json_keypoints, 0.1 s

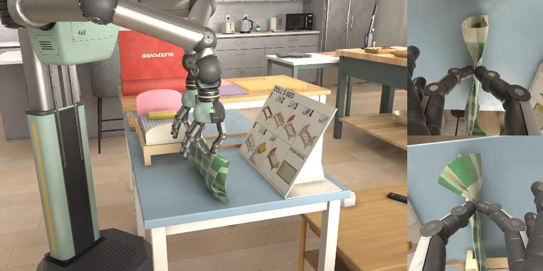R 652 -108 154, 1 0 -100, -74 -67 0, 0, tips 0 -8 145, 23 78 145, 0 8 148, -23 78 145. L 518 44 153, 1 0 -100, 75 66 1, 0, tips 0 8 145, 23 -77 145, 0 -8 147, -23 -77 145. Base. Camera 1149 -1034 534, -47 83 -31, 88 48 -3
{"right": {"points": [650.9, -107.9, 274.4, 659.1, -101.3, 154.4, 644.3, -114.7, 154.3], "thumb": [0.0, -7.8, 145.3], "index": [23.0, 77.7, 145.2], "middle": [0.0, 8.3, 147.8], "ring": [-23.0, 78.0, 145.3]}, "left": {"points": [517.6, 43.3, 272.5, 525.9, 50.3, 152.6, 510.9, 37.0, 152.5], "thumb": [0.0, 8.1, 145.1], "index": [23.0, -77.3, 145.1], "middle": [0.0, -8.4, 146.9], "ring": [-23.0, -77.4, 144.9]}, "base": [0.0, 0.0, 0.000]}

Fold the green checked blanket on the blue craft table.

{"right": {"points": [632.0, -125.1, 249.4, 640.1, -118.4, 129.4, 625.3, -131.8, 129.3], "thumb": [0.0, 18.7, 128.8], "index": [23.0, 77.6, 145.3], "middle": [0.0, -34.1, 117.4], "ring": [-23.0, 77.7, 145.4]}, "left": {"points": [498.2, 27.2, 247.7, 506.4, 33.9, 127.8, 491.5, 20.6, 127.6], "thumb": [0.0, -18.3, 128.5], "middle": [0.0, 32.0, 118.5], "ring": [-23.0, -78.2, 144.7]}, "base": [-0.1, 0.0, 0.000]}
